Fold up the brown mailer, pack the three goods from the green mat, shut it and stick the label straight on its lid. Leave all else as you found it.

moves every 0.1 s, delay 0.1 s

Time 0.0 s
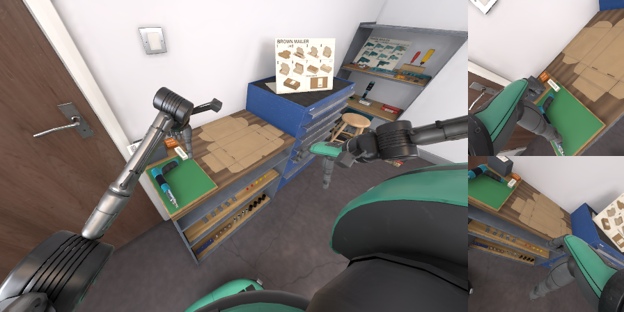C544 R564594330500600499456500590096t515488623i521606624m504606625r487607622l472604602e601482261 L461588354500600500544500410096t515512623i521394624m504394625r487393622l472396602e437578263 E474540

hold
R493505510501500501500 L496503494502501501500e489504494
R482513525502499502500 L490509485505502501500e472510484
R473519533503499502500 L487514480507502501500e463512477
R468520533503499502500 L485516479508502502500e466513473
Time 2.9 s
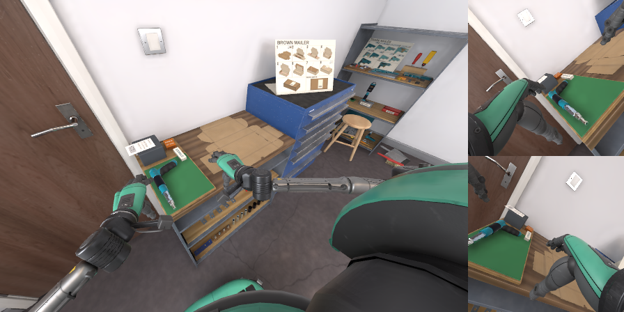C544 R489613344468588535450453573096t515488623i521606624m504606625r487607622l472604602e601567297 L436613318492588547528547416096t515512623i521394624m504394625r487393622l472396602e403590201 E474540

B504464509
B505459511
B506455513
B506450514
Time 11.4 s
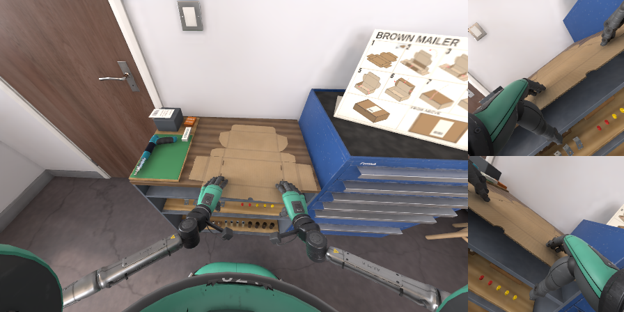C550 R545645318491587548496451587094t515491624i521599626m504601626r488602622l472602604e614579230 L487646324518587546479549415096t515512623i521397625m504397626r488394621l472396602e404594236 E503545

R501463500496501501500t500511501m500495500r500490500 L501476501493505503500i500499500
R501458503496501501500t500503499i500499499m500496499r500496500l501495502 L503477503491510505500i500497499m500497500
R502459507493501501500t500503500i500497500m500497500r500498500 L507481504489513506500m500486499
R504460512490502501500t500499500i500499500m500499500l500498501 L511484506488513507500m500485498
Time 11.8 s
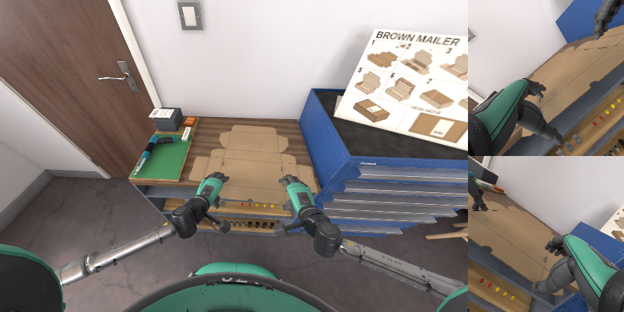C550 R545629319491590542498458591078t515500624i521594626m504593625r488593622l473594607e620570232 L488637324517593533466537414096t515512623i521395624m504404627r487393621l472396602e398588246 E503545

R505462516490502502500t500508500i500498500m500498500 L514486507488513507500m500490498
R506464520490502502500t500501500i500499500m500499500 L515489506489513506500
R508466522490502502500t500505500i500498500m500498500 L516492506489513506500
R509467524491502501500t500498500m500501500e502488520 L517495505489514506500m500499500
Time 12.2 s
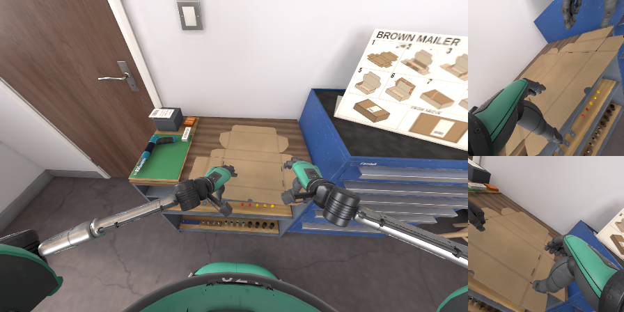C550 R548614326490595528501472596073t515504625i521592626m504591625r488593622l472594608e622564239 L494632326512598515447519418096t515512623i521395624m504394625r487393621l472396602e399583261 E503545

R509469526491502501500m500501500 L518497505492515506500
R509471528491502502500 L520499504495517505500
R510473529491503502500i500501500 L522501504497518504500e515492526
R510474531492503502500 L522503505498518504500
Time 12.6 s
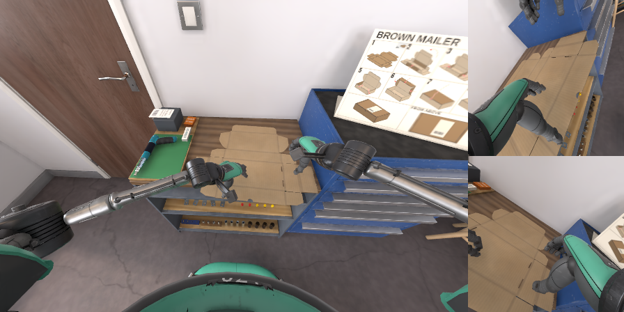C550 R552601337489598516505485599074t515503625i521591626m504592625r488593622l472594608e621562248 L503632328505600504427507432096t515512623i521395624m504394625r487393621l472396602e406580273 E503545

R510476532492502502500 L520504504498517504500
R511477533492502501500 L516505503498516503500
R512480534491502501500 L510508502499513502500
R512482535491502502500 L504513500499508501500
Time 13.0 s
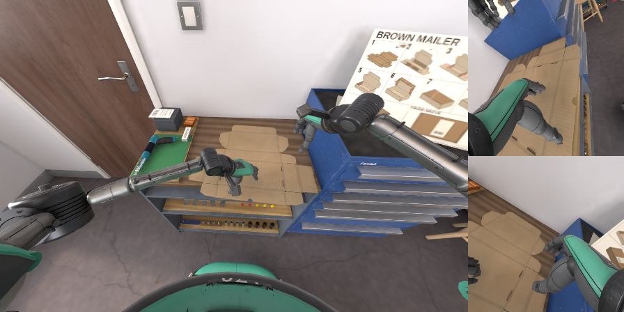C550 R556591351487599503507498600074t515503625i521592626m504592625r488593622l472594608e615562261 L510635329501600501413501451096t515512623i521395624m504394625r487393621l472396602e412578281 E503545

R512485536491502502500 L501517500499504501500
R512489537491502501500 L500518499501501500500
R511494538492502501500 L499513498508500499500
R510498540495502501500 L497511495513500499500
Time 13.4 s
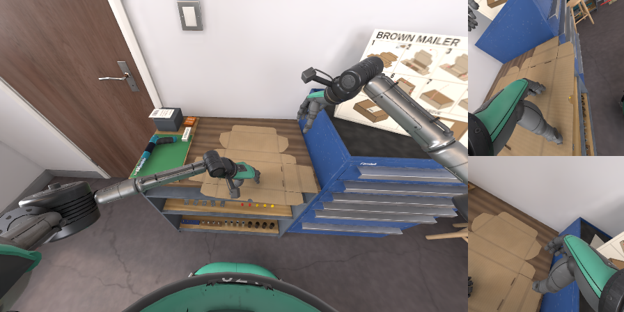C550 R561586367484598489509512599074t515503625i521592626m504592625r488593622l472594608e605560276 L510639330502600506411504454096t515512623i521395624m504395625r487393621l472396602e413580280 E503545

R507502541498501500500 L498510494515500499500
R504504541 L498509494516500498500m500499501
R502504541 L498509495516500498500
R501504538 L498510495517500498500
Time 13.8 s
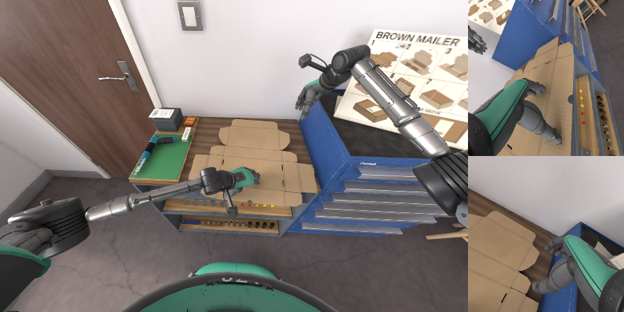C550 R562587384484598487509515598074t515503625i521592626m504592625r488593622l472594608e592556288 L510640328505595529411518457096t513512623i521395624m503394625r487393621l472396602e410585272 E503545

R500504524 L498510496517501497500t502500500
R501503509 L498510496517501497500t503500500m502499500
L498511497517501498500t504500500
L499511498515501499500
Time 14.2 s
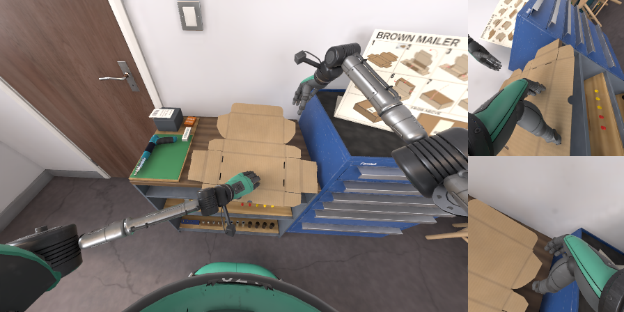C550 R562587390484598487510514598074t515503625i521592626m504592625r488593622l472594608e587553291 L510642328509584553412532465096t513512623i521395624m503392625r487393621l472396602e409592259 E503545

L498509499509500499500t505500501
Lm502501501
Lm502502501
Lt505500500m501503501
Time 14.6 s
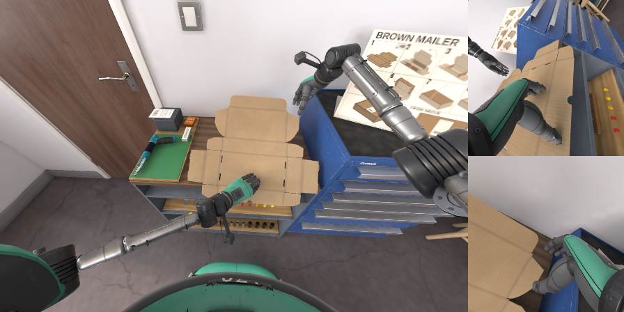C550 R562587390484598488510514599074t515503625i521592626m504592625r488593622l472594608e588554291 L510642327510579560412536468096t514512623i521395624m505391625r487393621l472396602e410594254 E503545

hold
Lm501504501
R500501502
Lt504498501
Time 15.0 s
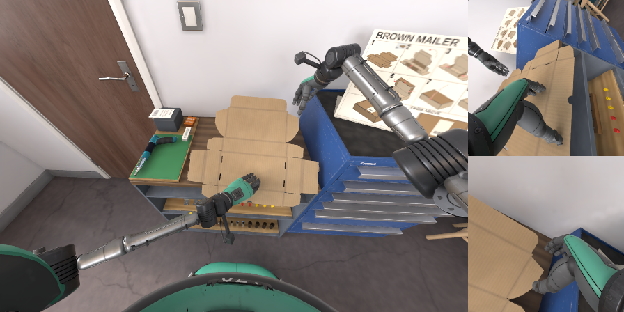C550 R562587390484598488510514599074t515503625i521592626m504592625r488593622l472594608e587554291 L510643327510579560412535468096t515513622i521395624m505392625r487393621l472396602e410594254 E503545

R500501502 Lm500505502
hold
Lt504497501
Lm499505501
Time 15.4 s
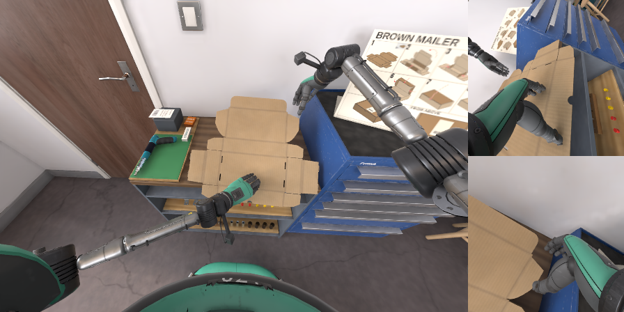C550 R563588391484598488510514599074t515503625i521592626m504592625r488593622l472594608e587554291 L510642327510579560412535468096t515513623i521395624m505392626r487393621l472396602e410594254 E503545

R501508498 Lt504496501
R504522493e511509492 Lm499506501
R505530492499501500500 Lt504495501
R504528496 Lt504494502
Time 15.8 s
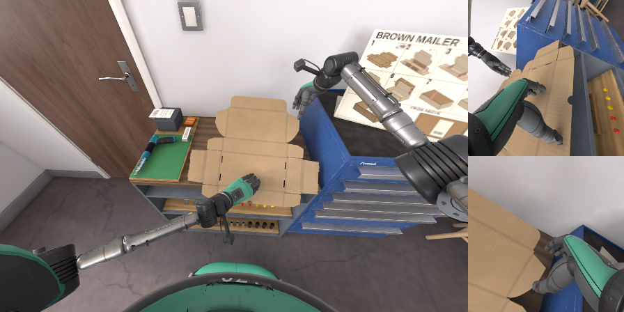C550 R564595388484598488511514598074t515503625i521592626m504592625r488593622l472594608e590557289 L510642327510579560412535469096t515513622i521395624m504392625r487393621l472396602e410594254 E503545

R501525500500500500500 Lm500507501
R500525501 Lt504494502
R499518497 Lt504495501
R499506490
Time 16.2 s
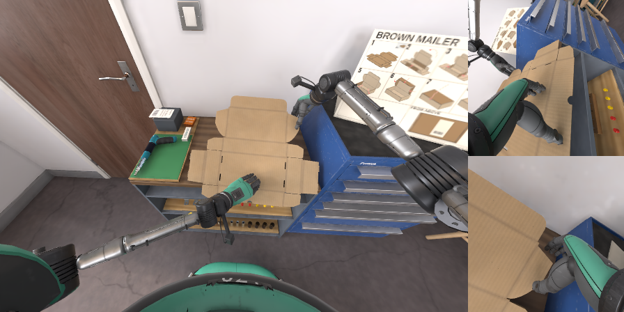C550 R564604387484598488511514598074t515503625i521592626m504592625r488593622l472594608e590561287 L510642327510579560412535469096t516513623i521395624m504392625r487393621l472396602e410594254 E503545

R499497488 L499504504497499501500m499508501
R499495492499500500500 L499502505491498502500t503496501e498490522
R499496497498500500500 L498501506486498503500m500508501
R499498499497500501500 L498501507484498504500t501497500
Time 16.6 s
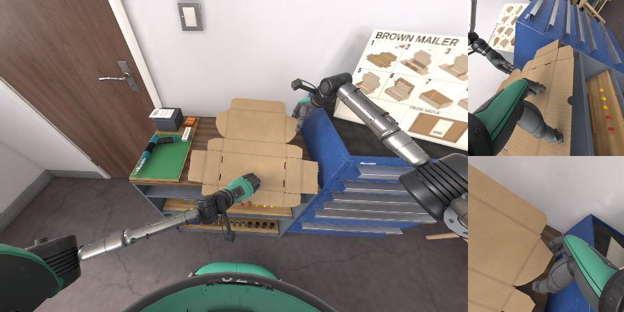C550 R563603383485598487511515598075t515503625i521593626m504592625r488593622l472594608e593562285 L510642327508585551411530464096t518511623i521395624m504393625r487393621l472396602e409591261 E503545

R499499498496500501500i500499500 L497502507484497504500t500497500
R499499496495500500500 L497503506484497504500
R498500494496500500500i500497500 L497504507484498505500t498498500
R498502493497500501500 L497504507483498506500m499506503
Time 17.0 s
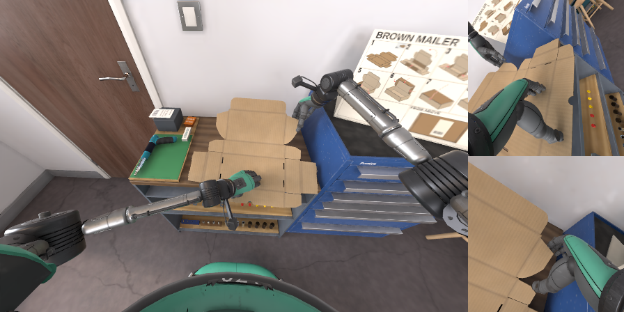C550 R563602381484597482511520597076t515503625i521594625m504592625r488593622l472594608e593561285 L511640327505594535411521459096t518509623i521395624m505395624r487393621l472396602e409586269 E503545

R498504493498500501500 L496505507482497506500t498499500
R497505491i501495500 L496506507482497506500t498502501m498505503
R497506490i501495500 L496506507482498507500t498504501m497504503
R497506489i501495500 L496507507482498507500
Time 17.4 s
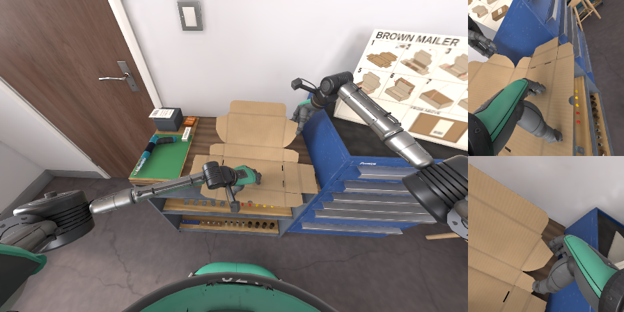C550 R562604377483597480511522597075t515502625i521592625m504592625r488593622l472594608e595563283 L511639329501599511411506456096t516511623i521395624m506396625r487393621l472396602e413580280 E503545

R497506491 L496508506486498506500
L495509504492498505500m496502502
Ri500496501 Lm495501502
Lm495500502
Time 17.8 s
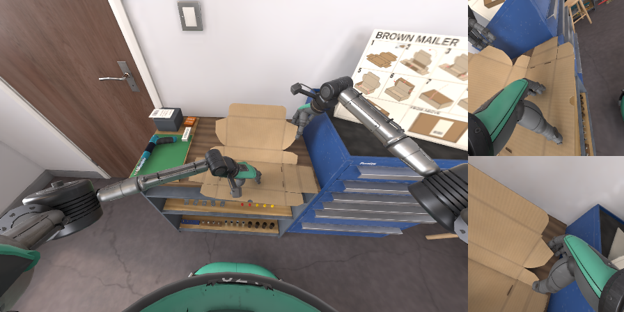C550 R561605374483597480511522597074t515502625i521592625m504592625r488593622l472594608e597564281 L511638329499600500410500456096t515512623i521395624m506396626r487393621l472396602e415579283 E503545

Ri500496501 L495511502497498505500m494500502
Lm494500501
L495511502m494499501
R499498492 L496511501496495506500m494499501
R497492476500499500500 L498511500494491509500m493498501
R497491464502498499500 L501511498494486510500
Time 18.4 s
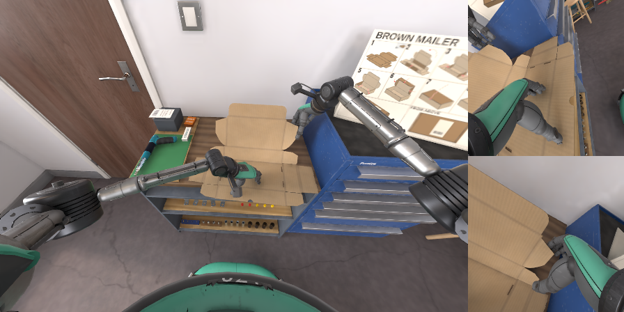C550 R561604371483597480511522597074t515502625i521592625m504592625r488593622l472594608e601564278 L512638329498600499412498453096t515512623i521395624m505395625r487393621l472396602e417579283 E503545

R499494461505497499500 L502513496495482509500m494498501
R501499463506494500500e530497465 L502514495496480506500
R502505467506489500500 L502516495497479504500m496497502
R502511470506486500500 L502517495498479503500
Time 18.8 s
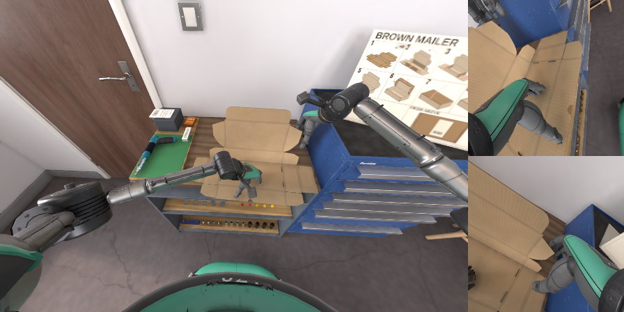C550 R561602355486598488505513599074t515502625i521592625m504592625r488593622l472594608e613564263 L514638327496600496425494434096t515512623i521395624m503396625r487393621l472396602e420583282 E503545

R502515473506484501500 L502517495498479503500m497496502
R502516477506485501500 L502518495499479502500
R503516482505487501500i500497501 L503520496501480500500m497495501e512513490
R502517487504488501500 L502521497502482499500m498495501
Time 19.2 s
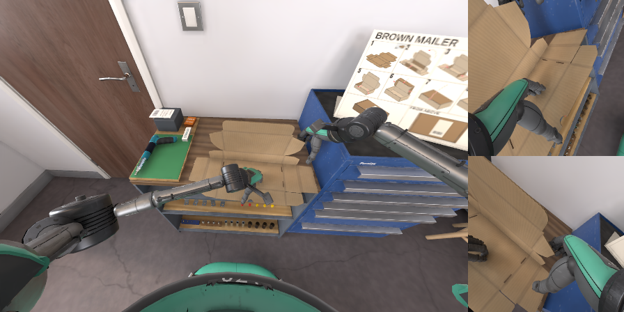C550 R562607343487599495483503598074t515502625i521591625m504592625r488593622l472594608e621561250 L518639325501600501446502416096t515512623i521395624m502395625r487393621l472396602e423589277 E503545

R500520492504486500500 L501522498502484498500
R498522495503485499500 L501523498503485496500
R496521498503486499500i500498500 L501524499505487495500m499497502
R495520500503486499500i500499500 L500524500506490495500
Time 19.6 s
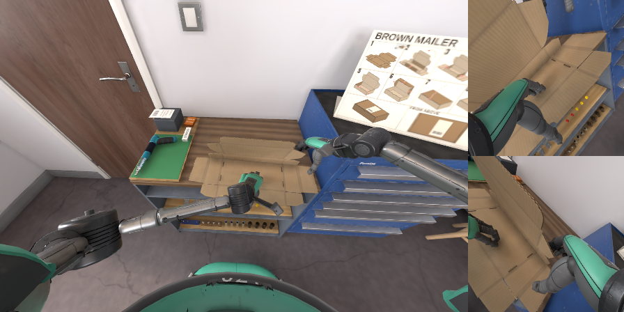C549 R562615339488599499463497593074t515502625i521590626m504592625r488593622l472594608e622560247 L520642324509598516466518408096t515512623i521395624m502389624r487393621l472396602e425595269 E503545

R495520501502486499500 L500523501507492495500m500504502
R495520503502486499500 L499523502509493496500m500507503
R495521506503486499500i501500500 L499523502509495497500m500508503r500501500
R496520508502487499500 L498521503509497497500m500509503r500502501
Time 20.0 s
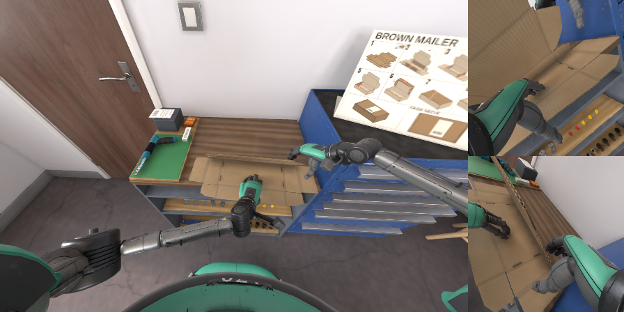C550 R559623339489599501445493583074t515502625i520590626m504592625r488593622l472594608e620564248 L522646324516592537478540411096t515512623i521392623m503385625r487391621l472396602e427599261 E503545

R496519510500487497500i501500499 L498520503507498498500i500503501m501512502r500503501e505504495
R497517510499486496500i501500499 L498517503503499499500m501514502r500504502
R499514510499486495500 L498514503499499500500i500505502m501515502r500505502
R501512506498489495500 Li500506502m501516502r500506502
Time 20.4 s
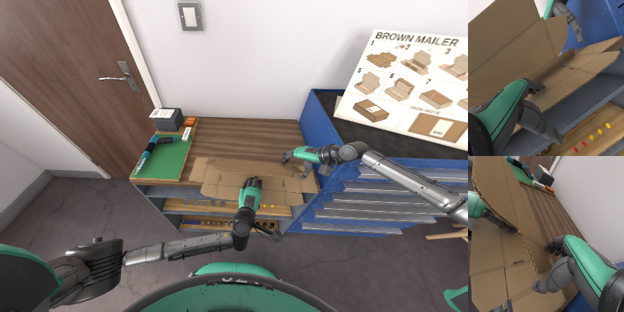C550 R558629343492600501429494570075t515502625i521592625m504592625r488593622l472594608e616568254 L522649325519584551481554418096t515512623i521391623m503386624r488390621l472396602e428600259 E503545

R501510500498495494500 Li500507502m501517502
R501511497498499495500i500501501 Li500507503m501518503r500506502
Li499507503m500518502r499506502
R501511499497500497500 Li499508503m500519502r499507502
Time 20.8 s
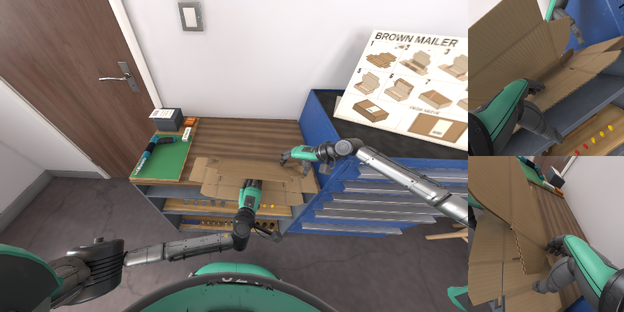C549 R558630344496600501424497565074t515502625i521592625m504592625r488593622l472594608e615569255 L522649325519584552481555418096t515512623i522392623m504388624r488391621l472396602e428600260 E503545

Ri501500501 Lm500520502
Li499508503m501520502
Ri501500501 Lm501520502
R501509501498501499500 Li499508503m501521503r500506502
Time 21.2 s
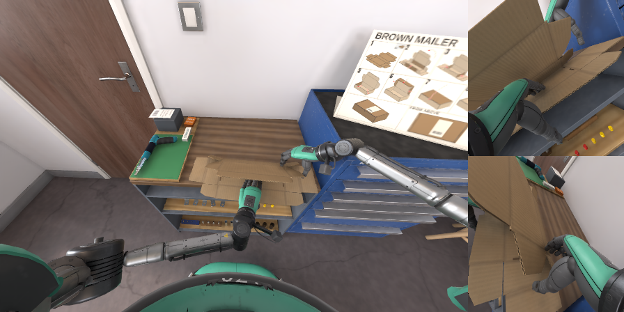C549 R558630344496600501424497565074t515502625i521591625m504592625r488593622l472594608e615568256 L522648326519584552481555418096t515512623i521393624m504390624r488393621l472396602e428600260 E503545

R501506502498504502500i501500501 Lm501522503
R501502501498507503500 Li499508503
R502497497499509502500 L497514500m501522502
R503493495500510501500i500501500 Lm501522502r499505501
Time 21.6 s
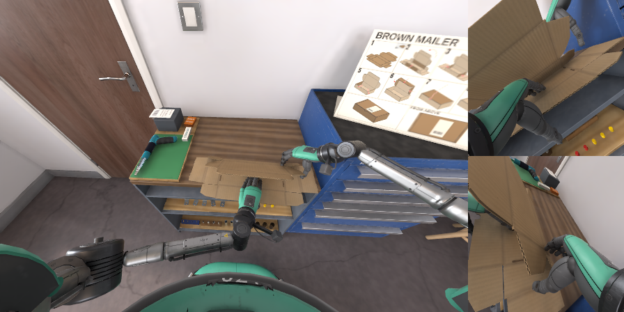C550 R558629343491600501430493571075t515502625i521593626m504592625r488593622l472594608e616568252 L522648325519583552481555419096t515512623i521394624m504391625r488394622l472396602e428600259 E503545

R503490493500511502500
R503488494499511502500 Lm501523502
R503487496498510501500i501497500 Lr499504501
R504487498497510500500
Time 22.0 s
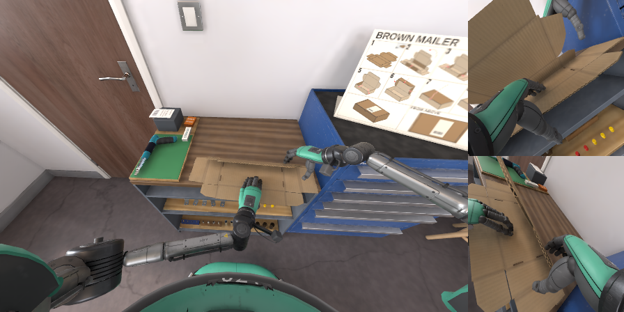C550 R559624340489599502443492581075t515502625i521594626m504592625r488593622l472594608e620564248 L522648325519583552481555419096t515512623i521394624m504392625r488394622l472396602e428600259 E503545

R504486498497510500500t500503500i500499500m500499500r500496500l500497501 Lm501524502
R504486500497510501500t500499500i499498500r500499500l501500500 Lr499503501
R504488501497510501500t500499500l500501500 Lm501525502
R504488503497510501500i500497500
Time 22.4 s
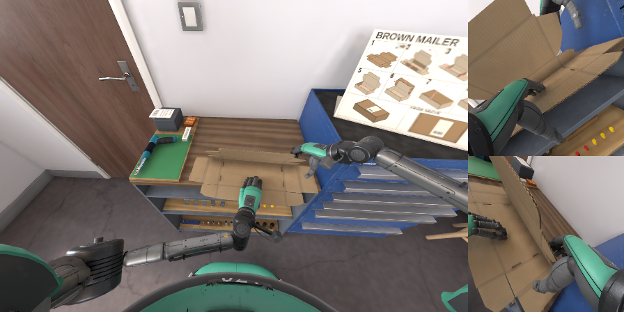C550 R561618339488599499456495590075t515503625i521593625m504591625r488591622l472593608e622561247 L522648325519583552481555419096t515512623i521395624m504392625r487394622l472396602e428600259 E503545

R504487503497510501500
R503487505497510500500i500497500 Lm501526502r499502501
R502488506497510500500
R501488508497510501500i500498500e499498507 Li499506502
